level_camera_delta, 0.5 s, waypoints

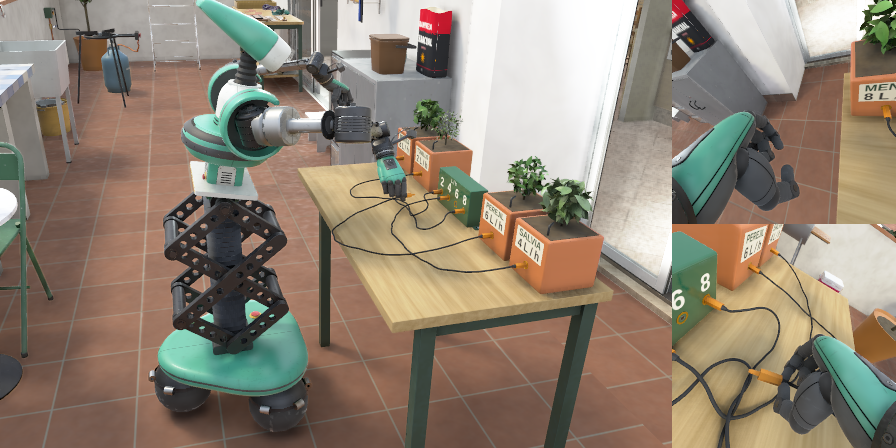R 207 699 1695, 18 98 4, 21 0 -98, 0, tips 17 36 106, 19 53 108, 7 45 62, -10 43 55, -22 42 50. L 37 565 2246, 15 98 -14, -64 -1 -77, 12, tips 18 -28 107, 17 -66 108, 7 -43 75, -10 -40 66, -21 -39 59. Base. Camera 758, 1 42 91, 100 -1 0

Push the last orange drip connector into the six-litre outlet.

R559528482500512499501t503517491i504485490m500500500r500500501l501500501 L500500500500500500501t500501499i500500501m500500499l499500500 B500500500
